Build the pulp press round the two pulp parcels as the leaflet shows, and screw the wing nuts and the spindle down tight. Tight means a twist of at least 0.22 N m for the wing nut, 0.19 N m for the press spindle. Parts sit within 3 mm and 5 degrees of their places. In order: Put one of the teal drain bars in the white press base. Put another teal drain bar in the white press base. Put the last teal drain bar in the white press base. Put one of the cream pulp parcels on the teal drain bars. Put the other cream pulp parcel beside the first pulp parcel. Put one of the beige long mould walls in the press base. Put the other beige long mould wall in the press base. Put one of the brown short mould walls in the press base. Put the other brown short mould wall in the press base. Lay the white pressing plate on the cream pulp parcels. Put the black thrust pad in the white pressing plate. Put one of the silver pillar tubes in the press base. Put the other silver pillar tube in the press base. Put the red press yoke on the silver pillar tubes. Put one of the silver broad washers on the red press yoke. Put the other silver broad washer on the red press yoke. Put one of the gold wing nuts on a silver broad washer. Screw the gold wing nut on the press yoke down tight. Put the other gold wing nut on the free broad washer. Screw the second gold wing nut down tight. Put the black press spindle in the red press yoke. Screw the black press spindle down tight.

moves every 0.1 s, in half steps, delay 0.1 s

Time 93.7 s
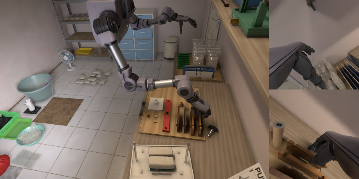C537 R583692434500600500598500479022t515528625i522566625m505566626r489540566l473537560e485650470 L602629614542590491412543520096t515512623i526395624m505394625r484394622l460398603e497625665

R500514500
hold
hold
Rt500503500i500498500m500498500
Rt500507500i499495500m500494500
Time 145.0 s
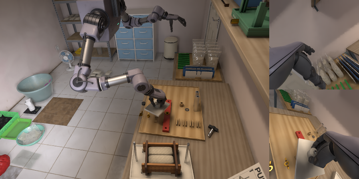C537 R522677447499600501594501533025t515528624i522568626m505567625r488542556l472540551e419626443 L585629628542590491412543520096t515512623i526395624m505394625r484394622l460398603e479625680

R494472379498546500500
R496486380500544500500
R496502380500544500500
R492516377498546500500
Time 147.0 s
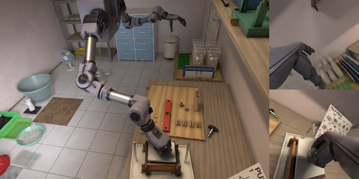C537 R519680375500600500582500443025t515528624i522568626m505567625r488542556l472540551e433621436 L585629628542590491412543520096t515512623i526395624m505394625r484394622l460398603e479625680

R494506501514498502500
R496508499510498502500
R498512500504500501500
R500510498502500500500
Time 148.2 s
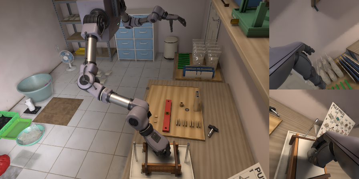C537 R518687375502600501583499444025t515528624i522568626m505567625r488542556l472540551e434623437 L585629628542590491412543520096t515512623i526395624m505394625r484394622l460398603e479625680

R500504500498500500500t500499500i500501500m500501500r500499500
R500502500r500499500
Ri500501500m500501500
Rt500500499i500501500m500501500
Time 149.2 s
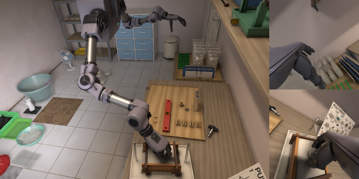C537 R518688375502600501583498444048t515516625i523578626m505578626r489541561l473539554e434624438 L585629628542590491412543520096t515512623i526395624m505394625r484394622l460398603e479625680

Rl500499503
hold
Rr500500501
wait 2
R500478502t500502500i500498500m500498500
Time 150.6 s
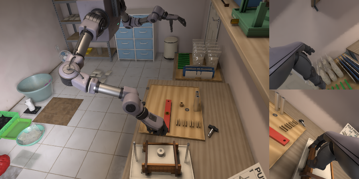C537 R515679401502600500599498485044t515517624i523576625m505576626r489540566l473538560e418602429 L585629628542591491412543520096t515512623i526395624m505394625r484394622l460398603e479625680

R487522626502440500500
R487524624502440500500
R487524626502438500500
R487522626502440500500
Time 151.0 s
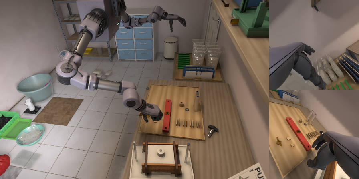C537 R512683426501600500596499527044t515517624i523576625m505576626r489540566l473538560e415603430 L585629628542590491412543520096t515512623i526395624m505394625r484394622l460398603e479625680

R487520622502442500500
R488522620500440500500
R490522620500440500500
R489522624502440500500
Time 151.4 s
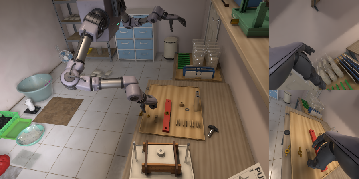C537 R509688452501600500576499565044t515517624i523576625m505576626r489540566l473538560e413620440 L585629628542590491412543520096t515512623i526395624m505394625r484394622l460398603e479625680

R489522624502440500500
R490520616500444502500
R492518604500450502500
R494514582500460500500
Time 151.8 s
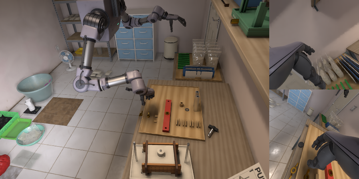C537 R505693477501600501542499591044t515517624i523576625m505576626r489540566l473538560e418643464 L585629628542590491412543520096t515512623i526395624m505394625r484394622l460398603e479625680

R497510556500472500500
R497504528500484502500
R500502512
hold
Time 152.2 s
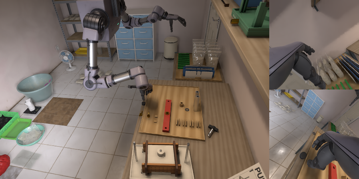C537 R504695490500600500522499598044t515517624i523576625m505576626r489540566l473538560e424652482 L585629628542590491412543520096t515512623i526395624m505394625r484394622l460398603e479625680

hold
hold
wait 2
R496516501
R491534505
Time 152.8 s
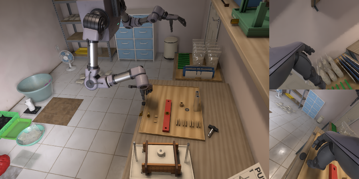C537 R504695490500600501521499598044t515517624i523576625m505576626r489540566l473538560e424652483 L585629628542590491412543520096t515512623i526395624m505394625r484394622l460398603e479625680

R488548508
R488550508
R491546507
R495538503
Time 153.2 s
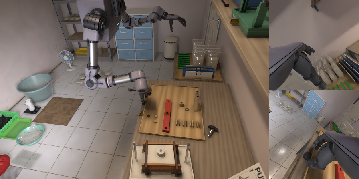C537 R502704491500600501521499598044t515517624i523576625m505576626r489540566l473538560e423653487 L585629628542590491412543520096t515512623i526395624m505394625r484394622l460398603e479625680

R498532502
R500528500
R500516500
hold
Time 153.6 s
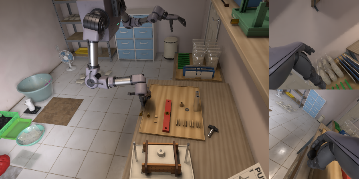C537 R501711492500600501521499598044t515517624i523576625m505576626r489540566l473538560e424654490 L585629628542590491412543520096t515512623i526395624m505394625r484394622l460398603e479625680

hold
R500500500t500502500i500499500m500498500
Rt500505500i500495500m500495500
Rm500495500
Rt500504500i500496500m500494500
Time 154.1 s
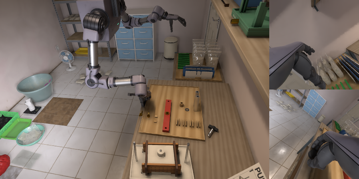C537 R501712492500600501521499598039t515520624i523573625m505574626r489540566l473538560e424654490 L585629628542590491412543520096t515512623i526395624m505394625r484394622l460398603e479625680

Rt500503500i500496500m500494500
Rt500503500i500496500
Rt500503500
Rt500504500i500498500
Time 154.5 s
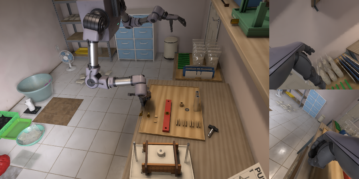C537 R501712492500600501521499598029t515524624i522568625m505568626r489540566l473538560e424654490 L585629628542590491412543520096t515512623i526395624m505394625r484394622l460398603e479625680

Rm500497499r500500499l500500499
Rt500508498i500496499m500495498r500500497l500500498
Rt500506498m500494498l500500497
Rt500505499m500495499r500500497
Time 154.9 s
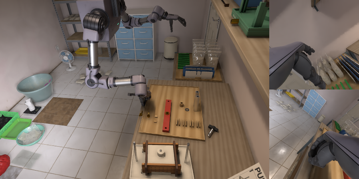C537 R501712492500600501521499598025t515527624i522567625m505566625r489540565l473538558e424654490 L585629628542590491412543520096t515512623i526395624m505394625r484394622l460398603e479625680

Rr500500497l500500498
Rt501508499i500497500m500495499r500500497l500500498
Rt501509498r500500497l500500498
R500496500t501508498r500500497l500500498
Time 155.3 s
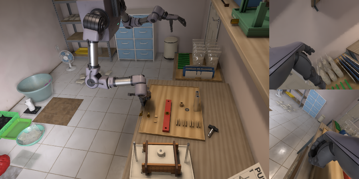C537 R501712492500600501521499598024t515527624i522566625m505565626r489540561l473538556e424654490 L585629628542590491412543520096t515512623i526395624m505394625r484394622l460398603e479625680

R500480500i500496499m500494498l500501498
R501460496500502500500t500508498r500501497l500501498
R504450478500508500500l500501498
R506448454500516500500
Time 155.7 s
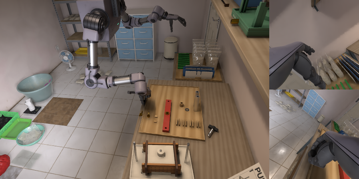C537 R502706491500600500523499597024t515527624i522566625m505565626r488541558l473538553e423654489 L585629628542590491412543520096t515512623i526395624m505394625r484394622l460398603e479625680

R509456422500526500500t501510498i500496499r500501499l500501498
R513462399500534500500t501509498r500502499
R513468389500538500500t501511498l500501499
R514468383500542500500t501512497i500495498m500493497
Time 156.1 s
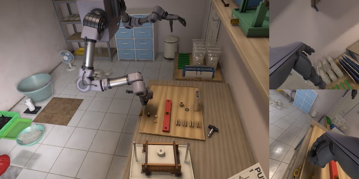C537 R504697474500600500542500591024t515527624i522566625m505565626r488542556l472539551e418645467 L585629628542590491412543520096t515512623i526395624m505394625r484394622l460398603e479625680

R513468385500542498500i500494498l500501500
R515466385500540498500
R515468385500540498500
R515468387500540500500t500510497i500496499m500494498
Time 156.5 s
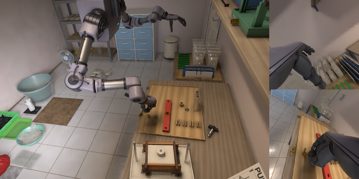C537 R508690450500600500567500575023t515527624i522565625m505565625r488543556l472540551e416624442 L585629628542590491412543520096t515512623i526395624m505394625r484394622l460398603e479625680

R513468387500540500500t500509498i500497500
R515468385500540500500t500508498m500495498
R515468385498540500500
R515468387498540500500t500509498i500496499
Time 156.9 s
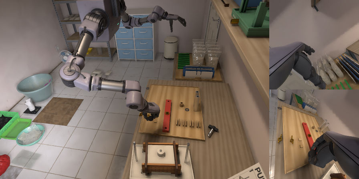C537 R511683426499600501586500552024t515527624i522566625m505565625r488543556l472540551e418606430 L585629628542590491412543520096t515512623i526395624m505394625r484394622l460398603e479625680

R513468385498540498500t500511498m500494498
R513472387500540498500t500509498m500495498
R514478383500542500500i500497499
R515488385498542502500t501510498i500496499m500494498
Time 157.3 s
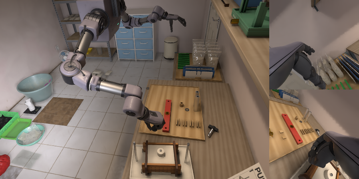C537 R515677401500600501597499524024t515527624i522565625m505565625r488543556l472540551e422600426 L585629628542590491412543520096t515512623i526395624m505394625r484394622l460398603e479625680

R514502393498538502500t501511497
R512510405498534500500t501513497i500495499m500493498
R509512433498524500500
R507512459498516502500
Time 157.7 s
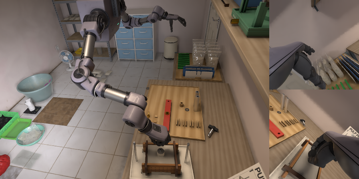C537 R518676379501600501600499497023t515527624i522566625m505565626r488543556l472540551e432611430 L585629628542590491412543520096t515512623i526395624m505394625r484394622l460398603e479625680

R503508480498508502500t501512497i500494498m500492497
R502504490
R501502494498502500500t501507498i500496499m500494498
Ri500497499
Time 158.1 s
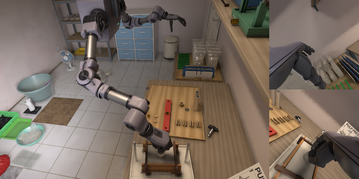C537 R518678375500600500600500492023t515527624i522565625m505565626r488543556l472540551e438614431 L585629628542590491412543520096t515512623i526395624m505394625r484394622l460398603e479625680

R500502500t501508498
Rm500495498
hold
hold
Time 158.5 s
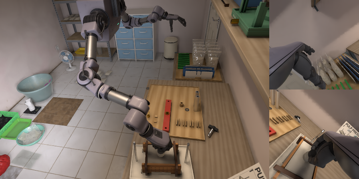C537 R519678375500600500600500491024t515527624i522565625m505565626r488543556l472540551e438614431 L585629628542590491412543520096t515512623i526395624m505394625r484394622l460398603e479625680

hold
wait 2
R502508500502500502500
R504514501501500504500
R506518503499500504500
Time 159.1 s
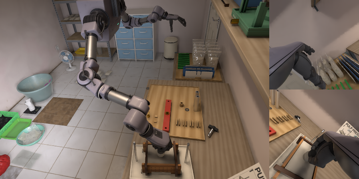C537 R518679375500600500600500491024t515527624i522565625m505565625r488543556l472540551e439615431 L585629628542590491412543520096t515512623i526395624m505394625r484394622l460398603e479625680

R502516502
R500510500
hold
hold
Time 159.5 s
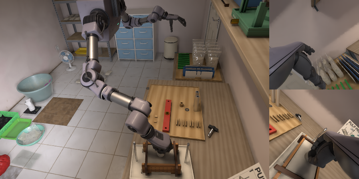C537 R519682375498600500600502491024t515527624i522565625m505565625r488543556l472540551e441617433 L585629628542590491412543520096t515512623i526395624m505394625r484394622l460398603e479625680

hold
R500502500
Rt500507499i500498500m500496499
R500502500t500502500i500499500m500499500
Rt500499500i500501500m500501500
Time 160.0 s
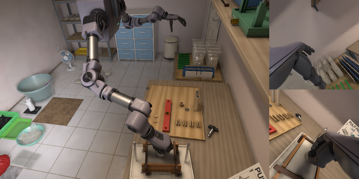C537 R519682375498600500600502491024t515526624i522566625m505565625r488543556l472540551e441617433 L585629628542590491412543520096t515512623i526395624m505394625r484394622l460398603e479625680

hold
Rt500499500i500501500m500501500
Ri500501500m500501500
Rt500497500i500503500m500503500
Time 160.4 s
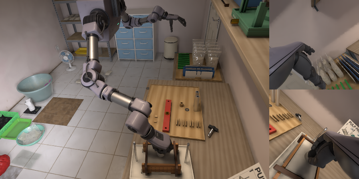C537 R519682375498600500600502491027t515525624i522567625m505566626r488543556l472540551e442617433 L585629628542590491412543520096t515512623i526395624m505394625r484394622l460398603e479625680

Rt500494500i501506500m500508500r500499503l500499502
Rt500495500i501506500r500499505l500499504
Rr500499505l500499504
Rr500499506l500499505
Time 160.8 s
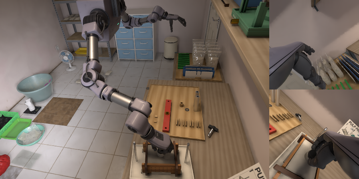C537 R519682375498600500600502491037t515520624i523572625m505573626r488542558l472540553e442617433 L585629628542590491412543520096t515512623i526395624m505394625r484394622l460398603e479625680

Ri500501500r500499505l500499504
Rr500499504l500499504
Rl500499502
Rr500499501
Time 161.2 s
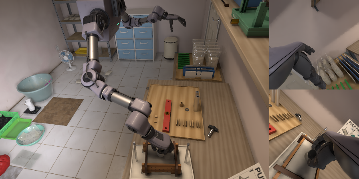C537 R519682375498600500600502491040t515519624i523574625m505575626r489541565l473538559e442617433 L585629628542590491412543520096t515512623i526395624m505394625r484394622l460398603e479625680

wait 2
R502478502t500502500m500498499
R509460510500498500500t500507499i500498500m500496499r500500499l500500499
R532464538500494500500t500502500i500500501m500499500r500500501l500500501
R555480570502492500500t500499500
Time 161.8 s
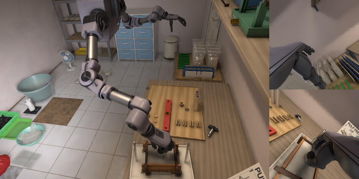C537 R520678376498600500600502492037t515521624i523574625m505573625r489540566l473538559e440616432 L585629628542590491412543520096t515512623i526395624m505394625r484394622l460398603e479625680

R572494591502488498500r500500501l500500501
R579496599500486498500t500498500
R579496597500488500500i500499499
R579496599500488500500
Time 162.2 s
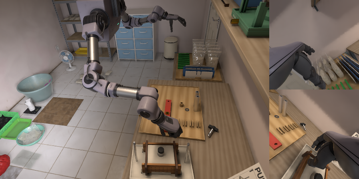C537 R533675394498600500600502500038t515520624i523574626m505573626r489540566l473538560e443622436 L585629628542590491412543520096t515512623i526395624m505394625r484394622l460398603e479625680

R581496599500486498500
R581496599500486498500
R579496597500488500500
R580496601500488500500
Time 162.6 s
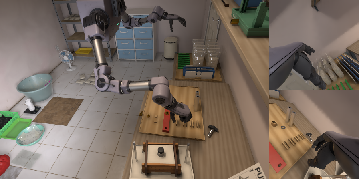C537 R550674415499600500600501509038t515520624i523573625m505573626r489540566l473538560e455633448 L585629628542590491412543520096t515512623i526395624m505394625r484394622l460398603e479625680

R580498601500486500500
R577498596500486500500
R579496597500488500500
R579496599500488498500
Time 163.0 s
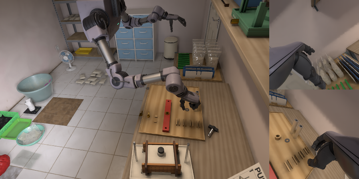C537 R566674436499600500598501519038t515520624i523573625m505573626r489540566l473538560e472640464 L585629628542590491412543520096t515512623i526395624m505394625r484394622l460398603e479625680

R573496594500488498500
R567498584500488500500
R552498564500490500500
R535498543
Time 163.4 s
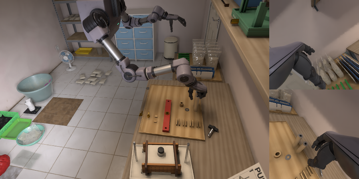C537 R582673456499600500596501528038t515520624i523573625m505573626r489540566l473538560e488639480 L585629628542590491412543520096t515512623i526395624m505394625r484394622l460398603e479625680

R517500521500498500500
R507500509
hold
hold
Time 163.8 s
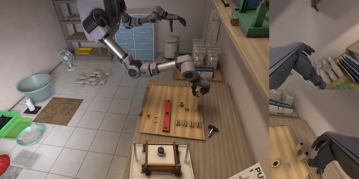C537 R587673462499600500595501530038t515520624i523573625m505573626r489540566l473538560e492637485 L585629628542590491412543520096t515512623i526395624m505394625r484394622l460398603e479625680

hold
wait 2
R501516508
R501534516500500498500
R499542518
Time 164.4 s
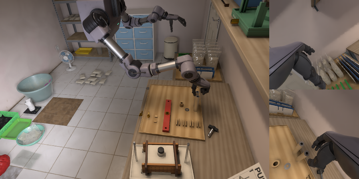C537 R587674463500600500595500530038t515520624i523573625m505573626r489540566l473538560e492637485 L585629628542590491412543520096t515512623i526395624m505394625r484394622l460398603e479625680

R500542512
R501538504
R500538502
R500538500
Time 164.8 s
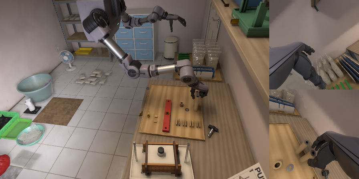C537 R587683465500600500595500530038t515520624i523573625m505573626r489540566l473538560e491639487 L585629628542590491412543520096t515512623i526395624m505394625r484394622l460398603e479625680

R500534500
R500518500
hold
hold
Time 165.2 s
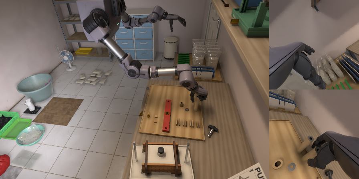C537 R587689465500600501595500530038t515520624i523573625m505573626r489540566l473538560e491639488 L585629628542590491412543520096t515512623i526395624m505394625r484394622l460398603e479625680

Rt500501500m500498499
Rt500505500i500496500m500494499
R500502500t500508500i499493500m500491500
Rt500511500i499490500m500491500
Rt500504500i500496500m500496500
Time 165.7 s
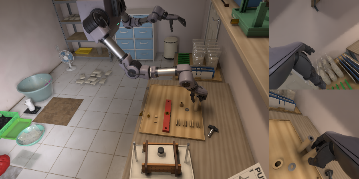C537 R587689465500600500595500530027t515526624i522568625m505566625r489540566l473538560e490639488 L585629628542590491412543520096t515512623i526395624m505394625r484394622l460398603e479625680

Rt500503500i500496500m500497500
Rt500503499i500499500m500498499r500500499
Rt501514496i500494498m500493497r500500497l500500497
Rt502517495i499493498m500492497
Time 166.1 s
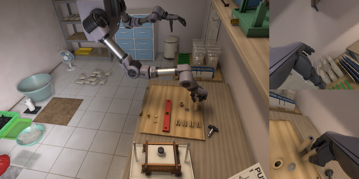C537 R587689465500600500595500530019t515530624i522564625m505563625r489540566l473538560e491639488 L585629628542590491412543520096t515512623i526395624m505394625r484394622l460398603e479625680

Rt502518494i499491497m500491496r500500497
Rt502520493i499490497m500489496r500500497l500500498
Rt502521492i499489496m500488495r500500497l500500498
Rt502522492i499488496m500487495r500500497l500500498
